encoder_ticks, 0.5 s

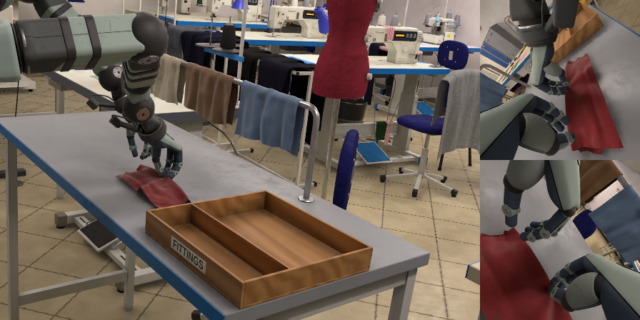R joints 100 12 57 90 44 24 -25, 560 -29 861, -1 0 -100, 98 19 -1, 0, tips 13 37 102, 18 48 104, 4 47 105, -11 44 102. L joints 113 18 30 90 0 -12 -69, 547 70 883, -1 0 -100, -49 87 0, 11, tips 13 -28 104, 18 -51 105, 3 -51 105, -10 -51 102. Torso joints 749. Base. Camera -175 -1245 1354, 59 75 -30, 80 -60 9
3188,2185,2692,3074,2545,2321,1762,0,13,37,102,18,48,104,4,47,105,-11,44,102,3332,2256,2388,3074,2047,1915,1259,11,13,-28,104,18,-51,105,3,-51,105,-10,-51,102,749,0,0,2048

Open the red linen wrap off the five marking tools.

3200,2187,2697,3071,2553,2307,1761,0,13,39,101,18,46,104,4,47,104,-11,45,102,3332,2256,2388,3074,2047,1915,1259,11,13,-28,104,18,-51,105,3,-51,105,-10,-52,102,749,0,0,2048
